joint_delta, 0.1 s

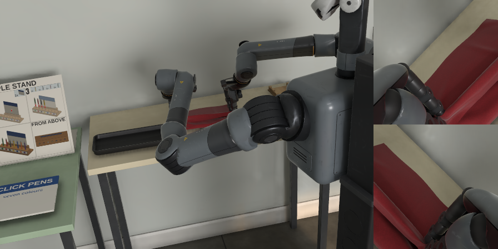R joints 82 33 -73 78 -125 73 -110, 619 46 844, -3 1 -100, 100 -5 -3, 0, tips 17 38 124, 24 50 125, 6 47 125, -14 43 56. L joints 38 48 -26 94 56 -71 7, 670 242 844, -2 1 -100, -90 44 2, 0, tips 16 -37 124, 24 -50 125, 6 -48 125, -14 -43 56. Torso joints 543. Base. Camera -763 717 1622, 83 -29 -48, -38 -92 -11

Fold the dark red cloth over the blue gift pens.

R489484509436528476450500t504528488i499485494m500488492r500500500 L550472472424506485486500t504471487i499515493m500513492r500500500 B500500500
